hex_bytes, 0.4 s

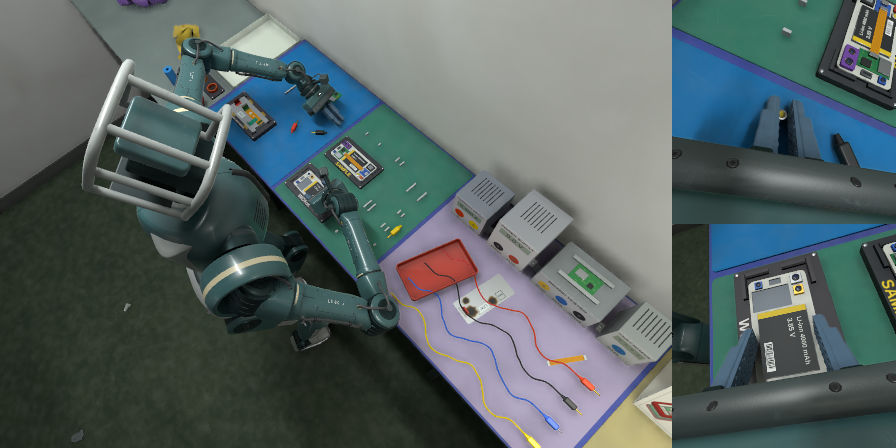R -197 1081 602, -48 64 59, 78 0 63, 58. L -129 1093 878, 61 64 -46, -59 0 -80, 11. Base. Camera 1110, -11 91 41, 99 12 0

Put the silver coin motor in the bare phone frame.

85780979C7CE7F481B796805808800800800800F01800800800
